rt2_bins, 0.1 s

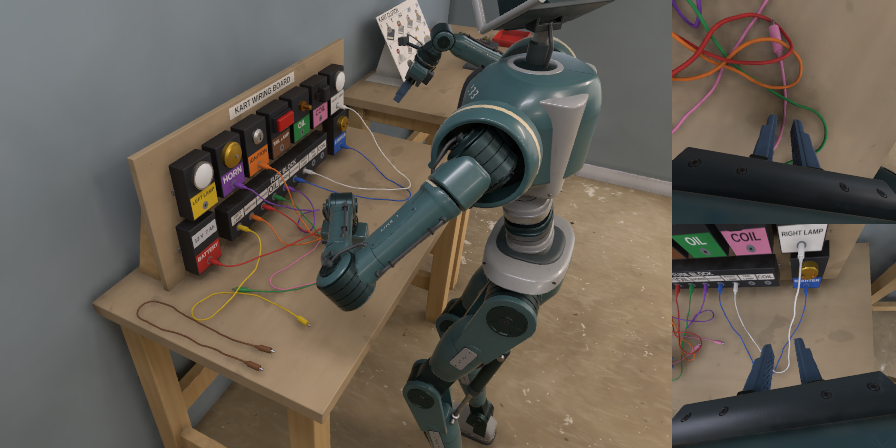R 440 -366 278, 50 12 -86, 24 -97 0, 28. L 373 96 24, 9 -31 -95, -95 -32 1, 20. Base. Camera -104 1018 882, 39 -71 -59, -88 -48 -1

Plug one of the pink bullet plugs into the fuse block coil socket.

0 128 128 128 128 128 128 189 129 127 126 128 128 128 209 128 128 128
